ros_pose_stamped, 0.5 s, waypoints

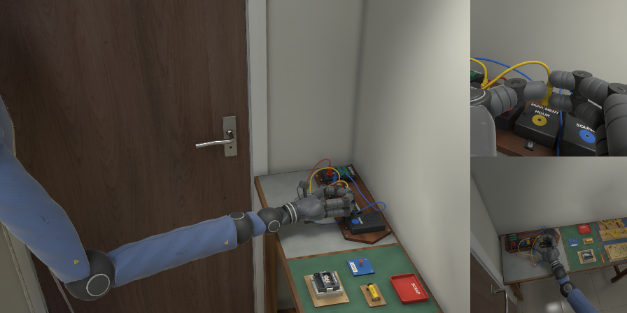R 1044 -142 88, 100 5 3, 5 -99 17, 0, tips 0 -13 159, 15 9 160, -15 10 161. Base. Camera 309 -1303 1092, 27 80 -54, 94 -34 -4
pose: {position: {x: 1.0442, y: -0.1423, z: 0.0878}, orientation: {x: 0.691, y: 0.077, z: 0.718, w: 0.040}}
gripper: {position: 0.0004}
thumb: {thumb_x: 0.0000, thumb_y: -0.0131, thumb_z: 0.1588}
index: {index_x: 0.0152, index_y: 0.0092, index_z: 0.1605}
middle: {middle_x: -0.0152, middle_y: 0.0104, middle_z: 0.1606}
base: {forward: 0.0000, left: 0.0000, turn_left: 0.000}

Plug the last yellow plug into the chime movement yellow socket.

pose: {position: {x: 1.0419, y: -0.1406, z: 0.0797}, orientation: {x: 0.705, y: 0.073, z: 0.704, w: 0.034}}
gripper: {position: 0.0000}
thumb: {thumb_x: 0.0000, thumb_y: 0.0021, thumb_z: 0.1487}
index: {index_x: 0.0152, index_y: -0.0044, index_z: 0.1519}
middle: {middle_x: -0.0152, middle_y: -0.0036, middle_z: 0.1525}
